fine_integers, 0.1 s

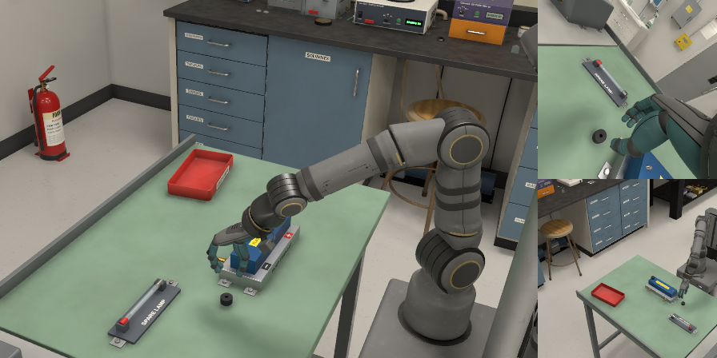R 454 166 86, -2 0 -100, 100 9 -2, 31, tips 13 18 104, 17 61 105, 3 61 105. Base. Camera 43 1015 842, 32 -80 -50, -92 -40 5
45391,16551,8604,-21145,-23047,184,3098,1301,1756,10422,1731,6122,10525,320,6105,10521,0,0,0

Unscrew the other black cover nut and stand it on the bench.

45631,12352,12084,-26747,-16528,14,3136,1317,1691,10426,1727,6117,10527,323,6112,10518,7,-6,-2
